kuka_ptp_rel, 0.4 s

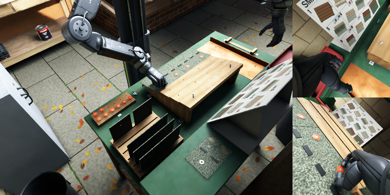R joints 41 59 -105 110 -29 -46 103, 379 -213 892, 20 1 -98, 94 28 19, 8, tips 15 24 89, 15 54 90, 5 37 59, -9 35 52, -18 33 47. L joints 55 33 -46 56 62 -74 -8, 614 280 1037, -34 0 -94, -88 34 32, 60, tips 12 -3 105, 18 -75 105, 3 -76 105, -10 -76 102, -23 -76 91. Torso joints 926. Base. Camera 892 -676 1625, -53 38 -76, 65 75 -8

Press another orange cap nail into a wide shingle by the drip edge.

R: PTP_REL {A1 0.43, A2 0.73, A3 0.00, A4 1.41, A5 0.72, A6 -0.41, A7 -0.83}
R: GRIP(4.7)
R: SET_thumb({thumb_x -0.1, thumb_y -1.5, thumb_z 0.6})
R: SET_index({index_x -0.6, index_y 3.8, index_z 0.1})
L: GRIP(60.0)
